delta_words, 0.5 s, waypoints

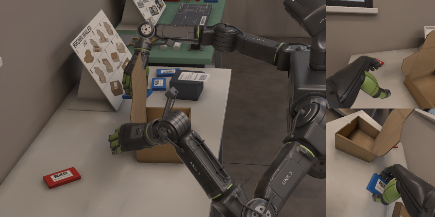R -111 849 1803, 0 100 1, -37 1 -93, 53, tips 16 13 125, 21 81 125, 4 81 125, -12 80 121, -28 77 109. L -106 762 1292, -5 77 64, 99 14 -10, 77, tips 15 -1 124, 21 -93 125, 4 -93 125, -13 -94 122, -27 -95 107. Base. Camera 1724, -2 45 89, 100 4 0

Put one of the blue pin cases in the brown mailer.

R right 5 up 30 cw 2 close 14t500520497i500488499m500492498r500498500l500500500 L left 1 away 1 open 1t500500500i500500500m500499499r500500500l500500500 B500500500
